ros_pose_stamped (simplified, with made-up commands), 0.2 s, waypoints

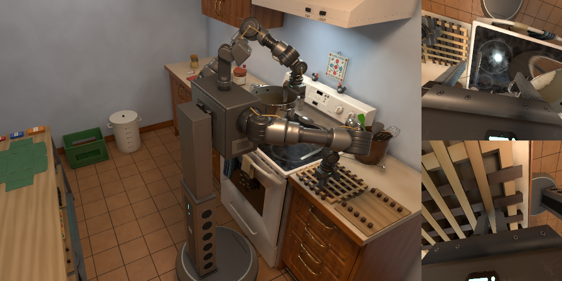R 448 -334 927, 0 0 -100, -100 2 0, 15. L 453 -28 1273, 0 0 -100, 0 100 0, 110. Base. Camera -607 -1104 2000, 39 74 -55, 88 -47 -1
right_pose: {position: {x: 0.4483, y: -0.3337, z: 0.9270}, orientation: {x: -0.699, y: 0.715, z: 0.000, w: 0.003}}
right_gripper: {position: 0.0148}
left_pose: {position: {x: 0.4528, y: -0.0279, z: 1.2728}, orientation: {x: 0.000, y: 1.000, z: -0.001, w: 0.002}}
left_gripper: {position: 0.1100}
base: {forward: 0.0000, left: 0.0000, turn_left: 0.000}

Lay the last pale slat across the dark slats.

right_pose: {position: {x: 0.4483, y: -0.3349, z: 0.9268}, orientation: {x: -0.699, y: 0.715, z: -0.003, w: -0.001}}
right_gripper: {position: 0.0268}
left_pose: {position: {x: 0.4568, y: -0.0302, z: 1.2713}, orientation: {x: 0.000, y: 1.000, z: 0.000, w: 0.000}}
